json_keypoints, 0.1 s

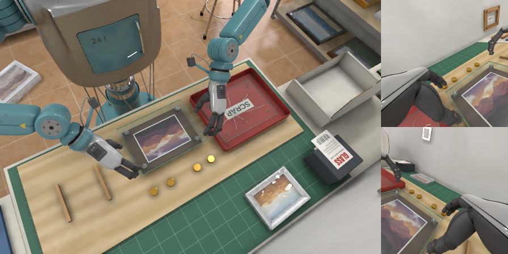R 501 -126 92, -1 40 -92, 99 16 6, 77, tips 16 -1 124, 23 89 125, 6 92 125. L 500 131 92, -1 -40 -92, -99 16 -6, 75, tips 16 -3 125, 23 -92 126, 6 -95 125. Base. Camera 770 -123 768, -36 28 -89, 51 86 6
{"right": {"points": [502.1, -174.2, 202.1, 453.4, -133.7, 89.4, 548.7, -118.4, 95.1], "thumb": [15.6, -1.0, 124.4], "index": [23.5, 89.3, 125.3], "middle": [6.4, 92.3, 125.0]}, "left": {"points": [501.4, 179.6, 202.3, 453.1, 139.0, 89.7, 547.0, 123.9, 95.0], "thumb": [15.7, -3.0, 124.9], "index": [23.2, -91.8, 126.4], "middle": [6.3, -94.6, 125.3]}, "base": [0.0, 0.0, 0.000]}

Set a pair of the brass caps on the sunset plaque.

{"right": {"points": [545.3, -145.3, 207.9, 508.4, -130.5, 88.6, 578.7, -103.7, 94.0], "thumb": [15.6, 11.0, 124.3], "index": [23.5, 77.3, 125.3], "middle": [6.4, 80.3, 125.0]}, "left": {"points": [544.1, 150.4, 209.0, 505.1, 136.0, 89.5, 580.0, 107.6, 95.4], "thumb": [14.7, -13.0, 124.9], "index": [24.2, -85.8, 125.4], "middle": [6.3, -82.6, 125.3]}, "base": [0.0, -0.1, 0.000]}
